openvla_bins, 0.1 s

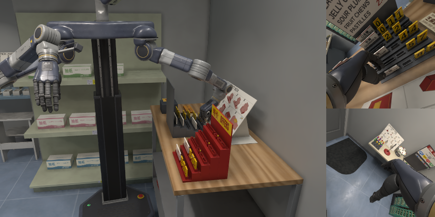R -365 -22 865, -1 94 35, 25 34 -90, 96, tips 15 -12 123, 21 106 124, 4 106 125, -13 107 122, -28 104 102. L 269 71 1572, 8 93 36, 99 -13 10, 13, tips 15 -33 124, 23 -61 125, 6 -61 126, -10 -41 66, -21 -40 59. Base. Camera 700, 1 -94 -35

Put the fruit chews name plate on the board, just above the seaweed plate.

128 128 128 128 128 128 255 128 128 128 128 128 128 128 128 128 128 128 128 128 128 128 128 130 129 128 128 128 34 128 128 128 128 128 128 128 128 128 128 128 128 128 128 128 128 128 128
